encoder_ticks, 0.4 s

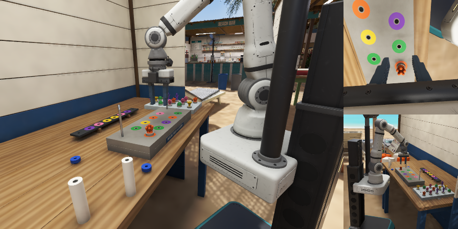R joints -52 3 126 1 51 -69, 286 291 158, -1 0 -100, -87 -50 0, 43. Torso joints 419. Base. Camera -263 633 314, 77 -56 -31, -59 -80 -2
1457,2083,3485,2056,2625,1268,43,419,0,0,2048

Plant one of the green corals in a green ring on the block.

1639,2048,3524,2050,2623,1089,43,419,0,0,2048
